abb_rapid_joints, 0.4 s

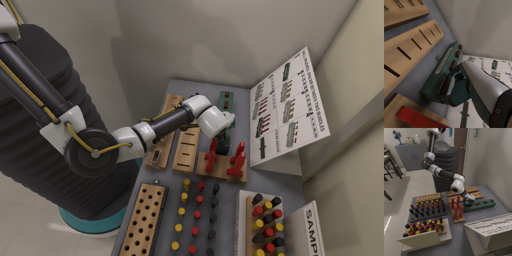R joints -3 42 84 58 -45 -54, 428 -490 44, 18 -28 -94, 80 60 -2, 33, tips 15 14 124, 15 78 125, 6 45 63, -10 43 56, -22 42 51. Torso joints 450. Base. Camera 13 -706 704, 43 39 -81, 70 -71 3
MoveAbsJ [-2.8,42.5,84.0,57.6,-44.7,-54.4], vmax, fine, tool0;
g_MoveTo 32.5;
Set_thumb [15.2,13.8,124.4];
Set_index [15.3,77.7,125.2];
Set_middle [6.4,44.8,62.9];
Set_ring [-9.9,42.8,55.8];
Set_little [-21.6,41.5,50.9];
Set_torso [450.4];
Set_base [0.0,0.0,0.0];

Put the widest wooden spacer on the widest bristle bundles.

MoveAbsJ [-2.7,42.4,83.9,57.5,-45.0,-54.3], vmax, fine, tool0;
g_MoveTo 34.6;
Set_thumb [15.2,11.7,124.4];
Set_index [15.2,80.0,125.3];
Set_middle [6.5,44.9,62.8];
Set_ring [-10.0,43.0,55.4];
Set_little [-21.0,40.6,51.6];
